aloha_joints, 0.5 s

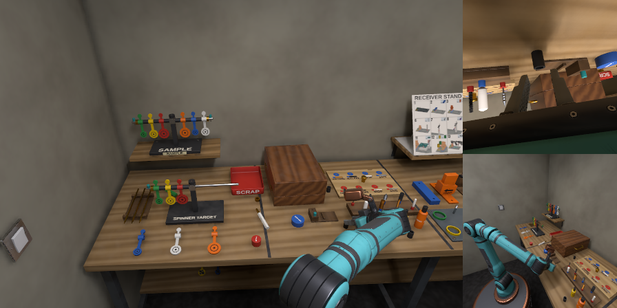R joints 78 -17 129 55 62 -96, 314 -405 54, 76 -8 -64, 11 99 0, 34. Base. Camera -215 454 939, 74 -42 -52, -51 -86 -4
[1.360, -0.297, 2.253, 0.964, 1.089, -1.684, 0.31, 0.000, 0.000, 0.000]

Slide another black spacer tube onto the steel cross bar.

[1.325, -0.269, 2.298, 1.004, 1.022, -1.734, 0.31, 0.000, 0.000, 0.000]
